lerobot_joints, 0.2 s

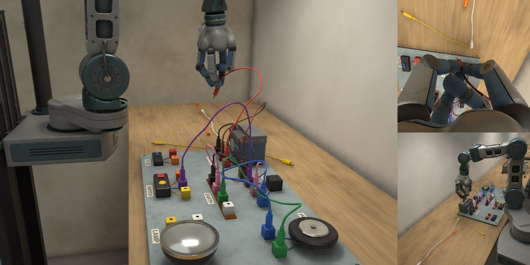R joints 51 -64 -5 111 -6 67 51, 479 -41 1064, 10 6 -99, 84 -55 5, 0, tips 0 -20 157, 10 0 157, 0 -23 109, -10 0 157. Torso joints 594. Base. Camera 251 -1026 1247, 16 93 -32, 99 -17 1
{"j1.pos": 51.3, "j2.pos": -63.8, "j3.pos": -4.9, "j4.pos": 111.3, "j5.pos": -5.8, "j6.pos": 67.1, "j7.pos": 51.1, "grip.pos": 0, "thumb_x.pos": 0.0, "thumb_y.pos": -20.4, "thumb_z.pos": 156.5, "index_x.pos": 9.7, "index_y.pos": 0.0, "index_z.pos": 157.1, "middle_x.pos": 0.0, "middle_y.pos": -23.0, "middle_z.pos": 109.3, "ring_x.pos": -9.7, "ring_y.pos": 0.0, "ring_z.pos": 156.9, "t1.pos": 594.5, "forward.pos": 0.0, "left.pos": 0.0, "turn_left.pos": 0.0}

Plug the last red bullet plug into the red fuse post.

{"j1.pos": 59.5, "j2.pos": -68.3, "j3.pos": -13.9, "j4.pos": 121.4, "j5.pos": -9.5, "j6.pos": 64.1, "j7.pos": 29.9, "grip.pos": 0, "thumb_x.pos": 0.0, "thumb_y.pos": -20.5, "thumb_z.pos": 156.6, "index_x.pos": -6.5, "index_y.pos": 0.0, "index_z.pos": 147.6, "middle_x.pos": 0.0, "middle_y.pos": -23.2, "middle_z.pos": 109.8, "ring_x.pos": 5.6, "ring_y.pos": 0.0, "ring_z.pos": 147.5, "t1.pos": 594.5, "forward.pos": 0.0, "left.pos": 0.0, "turn_left.pos": 0.0}
